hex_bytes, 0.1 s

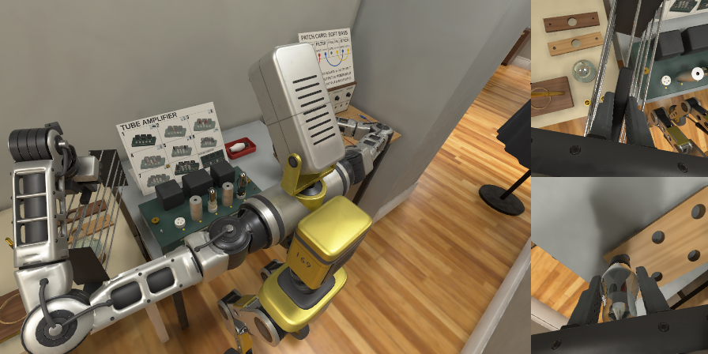R 238 764 967, 0 100 0, -7 0 100, 42. L -371 508 453, -9 91 41, 98 0 22, 16. Base. Camera 885, 8 68 73, 99 -12 0

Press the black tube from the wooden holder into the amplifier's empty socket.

90F7657567FF8058DFB9D800800800800800800FF3800800800
